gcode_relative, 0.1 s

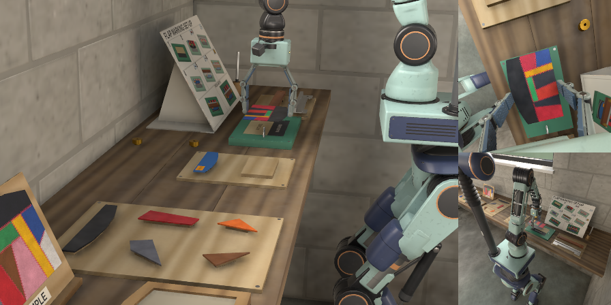R 395 81 79, 1 1 -100, 100 -3 1, 104. Base. Camera 213 1910 525, 15 -94 -30, -99 -16 2

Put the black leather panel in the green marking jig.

G91 G1 X0.0 Y-11.6 Z0.6 A0.0 B0.0 C0.0 S101.5
